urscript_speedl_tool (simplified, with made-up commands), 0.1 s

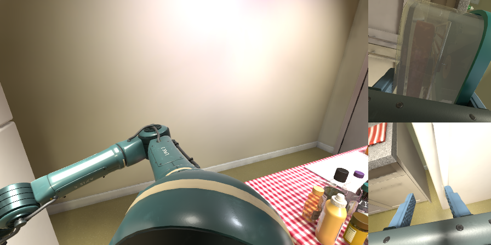R -461 386 189, -72 65 -26, -32 3 95, 55. L -190 554 -438, -92 1 -40, 0 -100 -1, 87. Base. Head -80 20. Camera 1356, 0 34 94, 100 0 0

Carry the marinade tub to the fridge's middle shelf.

right: speedl(in_tool([0.000, 0.000, 0.000, 0.00, 0.00, 0.00]), a=5)
right: rq_move(127)
left: speedl(in_tool([0.000, 0.000, 0.000, 0.00, 0.00, 0.00]), a=5)
left: rq_move(67)
set_base([0.098, -0.146, -0.21])
set_head([0.00, 0.00])
